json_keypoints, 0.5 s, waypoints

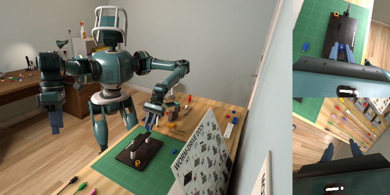R 638 -406 294, 26 -7 -96, 93 -25 27, 50. L 536 0 109, 32 -53 -79, -86 -52 0, 20. Base. Camera 1201 -393 637, -79 45 -42, 48 88 3
{"right": {"points": [607.3, -396.9, 409.6, 605.7, -396.8, 284.6, 670.9, -414.4, 303.4]}, "left": {"points": [497.8, 63.4, 203.7, 518.7, -10.6, 109.5, 553.2, 10.2, 109.4]}, "base": [0.0, 0.0, 0.000]}

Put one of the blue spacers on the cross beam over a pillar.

{"right": {"points": [607.3, -397.0, 409.5, 605.6, -396.9, 284.5, 670.8, -414.5, 303.2]}, "left": {"points": [497.7, 63.4, 187.3, 527.3, -5.5, 93.1, 544.5, 4.9, 93.0]}, "base": [0.1, -0.2, 0.000]}
